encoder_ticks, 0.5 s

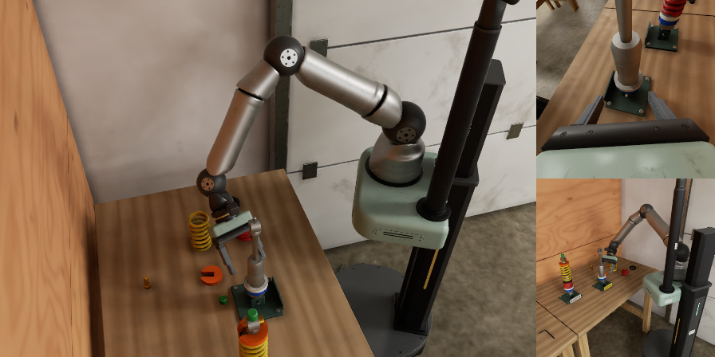R joints -8 54 29 99 27 49 -127, 388 375 100, -51 49 -70, 69 72 0, 80. Torso joints 534. Base. Camera 157 1212 1168, 15 -73 -67, -98 -21 0
1953,2659,2382,3177,2352,2602,598,80,534,0,0,2048

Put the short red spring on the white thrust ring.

2075,2656,2351,3191,2293,2677,508,80,534,0,0,2048
